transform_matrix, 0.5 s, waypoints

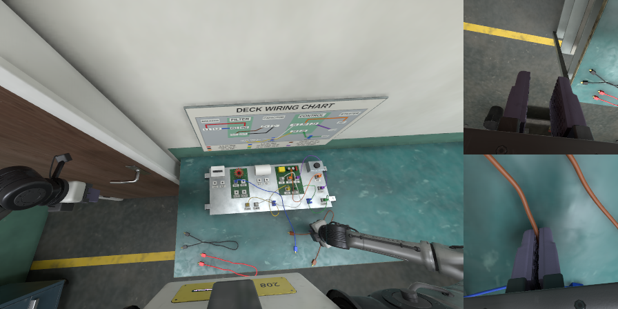R 116 -389 31, 0 1 -100, -94 -33 0, 3. L 300 450 337, 0 0 -100, 0 -100 0, 24. Base. Head -4 69. Camera 216 -4 851, 36 -2 -93, -6 -100 0
right matrix: 0.334 -0.943 0.001 0.116 -0.942 -0.334 0.007 -0.389 -0.006 -0.003 -1.000 0.031; gripper: 0.003
left matrix: 1.000 0.003 0.002 0.300 0.003 -1.000 -0.001 0.450 0.002 0.001 -1.000 0.337; gripper: 0.024
base: 0.000 0.000 0.000
head: -0.063 1.201

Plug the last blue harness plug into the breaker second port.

right matrix: 0.373 -0.928 0.001 0.112 -0.928 -0.373 0.002 -0.388 -0.001 -0.001 -1.000 0.013; gripper: 0.000
left matrix: 1.000 0.002 0.003 0.300 0.002 -1.000 -0.001 0.450 0.003 0.001 -1.000 0.337
